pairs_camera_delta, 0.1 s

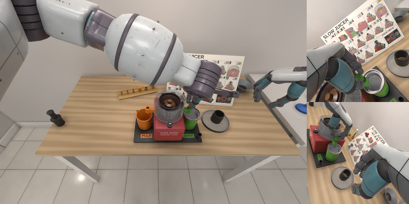R 432 -6 502, -1 67 74, -65 -57 51, 27, tips 21 34 153, 34 81 154, 9 82 155. L 173 3 595, 0 65 76, -18 74 -64, 11, tips 22 -42 153, 34 -74 155, 9 -72 155. Base. Head 0 48. Camera 642, 0 -67 -74

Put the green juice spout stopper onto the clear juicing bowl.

R: position x=+0 y=+0 z=+0 grip=+1 thumb thumb_x=+0 thumb_y=+0 thumb_z=+0 index index_x=+0 index_y=+0 index_z=+0 middle middle_x=+0 middle_y=+0 middle_z=+0 | L: position x=+0 y=+8 z=+9 rotation rx=+0.1 ry=+0.0 rz=+0.0 grip=-11 thumb thumb_x=+2 thumb_y=-9 thumb_z=-3 index index_x=-2 index_y=+7 index_z=-2 middle middle_x=+0 middle_y=+3 middle_z=-1 | base forward=+0 left=+0 turn_left=+0.0 | head pan=+0.0 tilt=-0.1
